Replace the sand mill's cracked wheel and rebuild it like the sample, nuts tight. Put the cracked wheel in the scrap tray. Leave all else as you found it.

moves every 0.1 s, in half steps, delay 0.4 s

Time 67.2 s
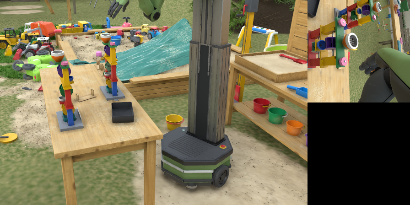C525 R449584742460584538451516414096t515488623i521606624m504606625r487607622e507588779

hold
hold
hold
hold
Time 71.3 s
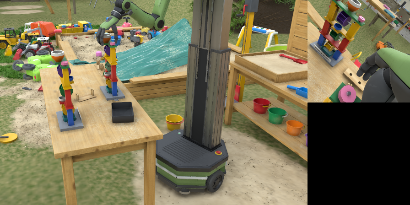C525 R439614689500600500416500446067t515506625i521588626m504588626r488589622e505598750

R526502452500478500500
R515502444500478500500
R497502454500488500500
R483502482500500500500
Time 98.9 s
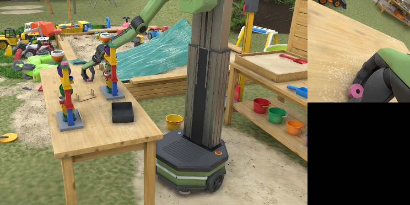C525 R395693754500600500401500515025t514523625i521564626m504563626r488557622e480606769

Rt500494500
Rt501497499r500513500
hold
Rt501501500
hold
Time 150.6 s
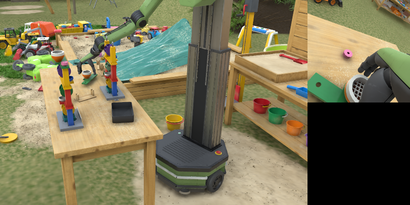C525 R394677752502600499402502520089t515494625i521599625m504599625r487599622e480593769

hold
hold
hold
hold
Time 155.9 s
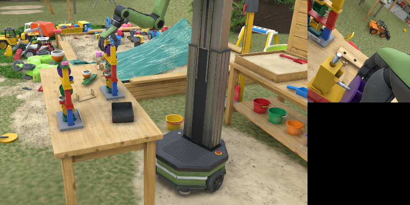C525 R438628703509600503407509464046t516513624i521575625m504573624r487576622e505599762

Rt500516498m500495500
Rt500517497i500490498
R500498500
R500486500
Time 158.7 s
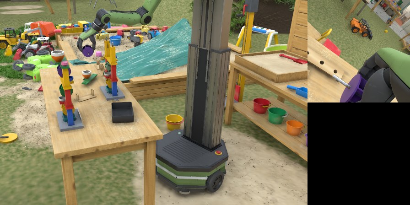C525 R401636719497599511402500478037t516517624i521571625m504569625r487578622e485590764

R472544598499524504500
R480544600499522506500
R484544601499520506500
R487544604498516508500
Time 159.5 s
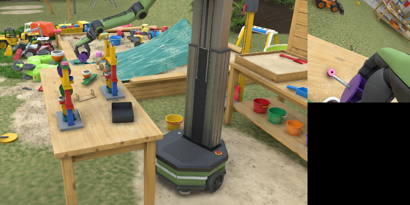C525 R388656759497599510401496513037t516517624i521571625m504569625r487578622e479585776

R505528587494510511500
R506520569494508509500
R506514550494506507500
R503506527i500490498m500496498r501497500
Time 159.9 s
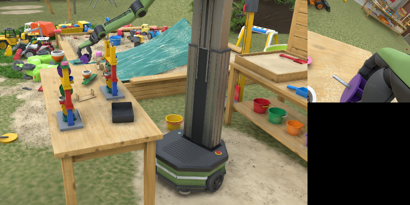C525 R388665779491599507403490523037t516517624i521571625m504569625r487578622e479583782

hold
R500498500
hold
hold
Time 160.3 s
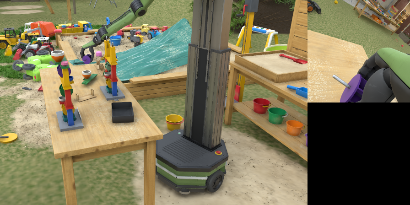C525 R388668790487599503405486527037t516517624i521571625m504569625r487578622e478582784

R500508500e500510500
R500524500e500526500
R500542498e497538495
R500554498e489542483
R500554498e487540483
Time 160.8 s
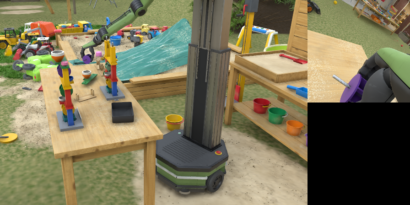C525 R388668790487599504405486527037t516517624i521571625m504568624r488579622e478582784

R498546498e494540491
R500542500e498542500
R500540500e503544505
R500534500e509548514
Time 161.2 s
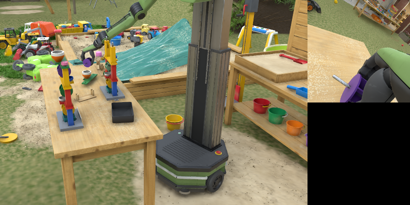C525 R389678790487599503405487527037t516517624i521571625m504568624r488579622e477590781

R500522500e514540521
hold
hold
hold
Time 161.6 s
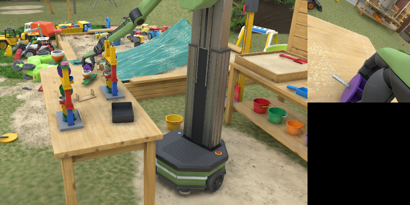C525 R388687790487599503405487527037t516517624i521571625m504568624r488579622e477599782

Rt501511499i500492499m500499501r499497500
hold
Rt500506499i500496499r500499500
Rt500501500i500499500m500500499r501500500
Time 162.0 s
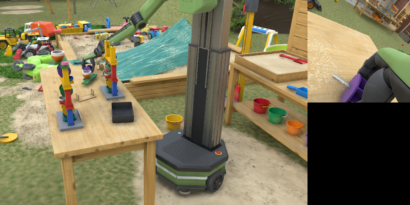C525 R388688790487599504405486527037t516517624i521571625m504568624r488579622e478602784

Rt500499500i500501500m500502500r501502500
Rt500498500i500503500m500504500r500503500
Rt500497500i500504500m500505501r500504500
Rt500492500i500510500m500512501r500507500
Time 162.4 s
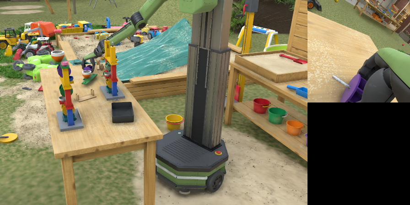C525 R388688790487599504405486527038t516516624i521572625m504568624r488579622e478602784

Rt499482500i500518500m500519501r500514499
Rt499483500i500516500m500518501
Rt499493500r500505499
Rt500501500m500505500
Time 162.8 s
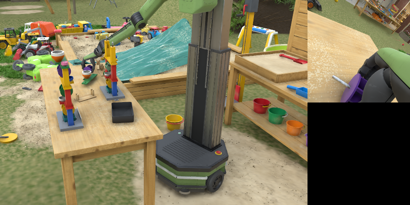C525 R389688790487599504405486527048t516512624i521577626m504574624r488584622e478602784

Rt500503500
hold
hold
hold
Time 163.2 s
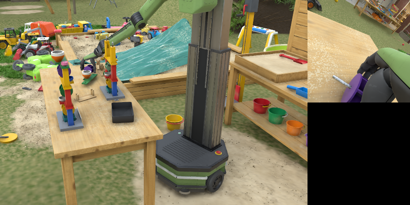C525 R388688790487599504405486527079t515499624i521593626m504592625r488594621e478602784

hold
hold
hold
hold
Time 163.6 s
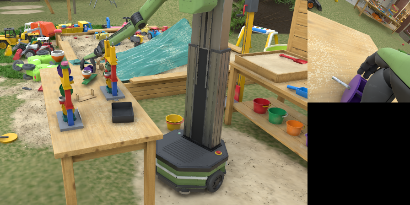C525 R388688790487599504405486527078t515500624i521593626m504593625r488594621e478602784

hold
hold
hold
hold
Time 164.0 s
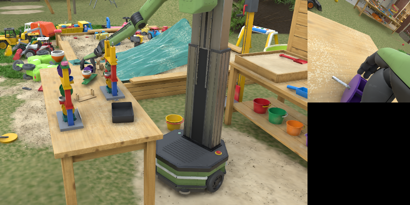C525 R388688790487599504405486527078t515500624i521593626m504593625r488594621e478602784

hold
hold
hold
hold
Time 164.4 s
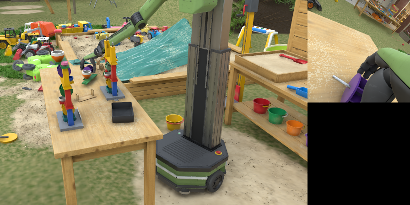C525 R388688790487599504405486527078t515500624i521593626m504593625r488594621e478602784

hold
R500488500502500500500
R500474500504502499500
R500462500506502499500
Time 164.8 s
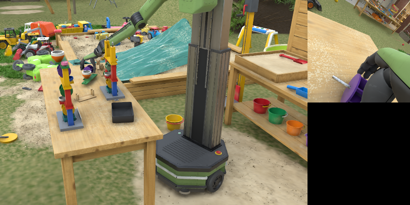C525 R388688790487599504405486527078t515500624i521593626m504593625r488594621e478602784

R500458498508502500500
R500456498508500500500
R500462498508502500500
R500476498
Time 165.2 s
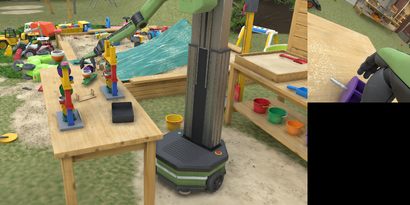C525 R388684790487599506405486528078t515500624i521593626m504593625r488594621e481602789

hold
hold
hold
R500490492505500497500t500503500m500499500r500497500
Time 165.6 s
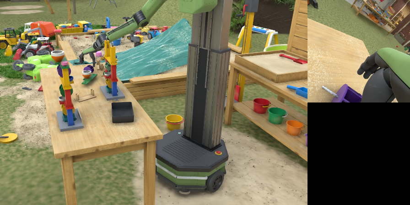C525 R388676790488599512405485528078t515500624i521593626m504593625r488594621e483601794

R498476481507500493500t500509501i500496500m500497500
R496462458510500492500t500503500i500499500m500499500
R498456438508498491500t500509500i500495500m500497500
R500450418504498493500t500497500i500500499m500499500
R504448409502496492500i500500499
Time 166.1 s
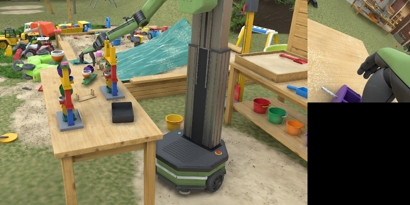C525 R388675789489598513405486528076t515502624i521593626m504593625r488592621e482600794

R506448401498496491500i500502500m500501500
R508450402495494493500
R512452400493494494500
R516452401493492494500
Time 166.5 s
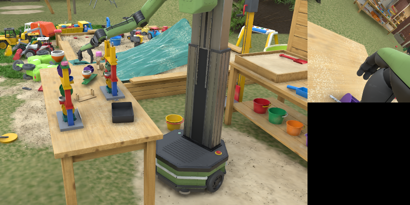C525 R388666776494598517404490526068t515506625i521589625m504590625r488591621e481601790

R518450402491492494500
R522450402491492494500
R526450403491490496500
R529452406489490496500
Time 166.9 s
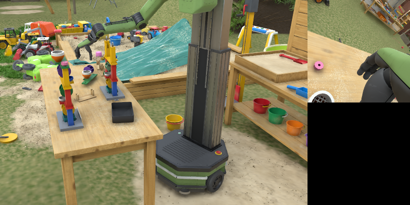C525 R390656758498599515403494523072t515503625i521591625m504591625r488591621e479603783

R535452407489488494500
R541450408491486494500
R548448414491484496500
R557450422491484496500
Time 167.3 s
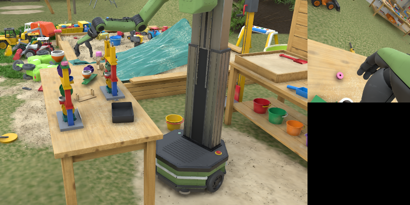C525 R395646738501600509401499517073t515503625i521591625m504591625r488591621e479605774

R563452431493482494500
R567456440495480495500
R574458450496478497500
R582460459496478497500
